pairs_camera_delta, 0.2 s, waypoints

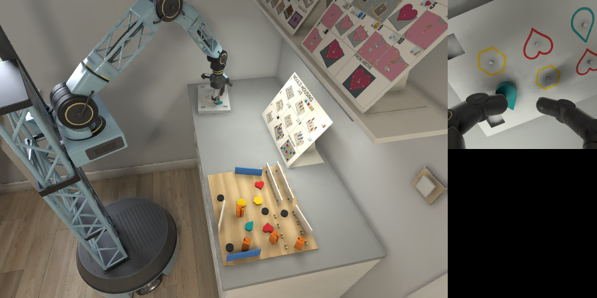R -26 -309 1588, 3 63 78, 34 -74 58, 37, tips 0 -31 158, 30 125 157, 0 29 160, -30 125 157. Camera 966, 1 -70 -71

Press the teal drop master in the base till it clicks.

position x=+4 y=-2 z=+8 rotation rx=+1.2 ry=+0.3 rz=-0.3 grip=+1 thumb thumb_x=+0 thumb_y=+0 thumb_z=+0 index index_x=+0 index_y=+1 index_z=+0 middle middle_x=+0 middle_y=+0 middle_z=+0 ring ring_x=+0 ring_y=+0 ring_z=+0
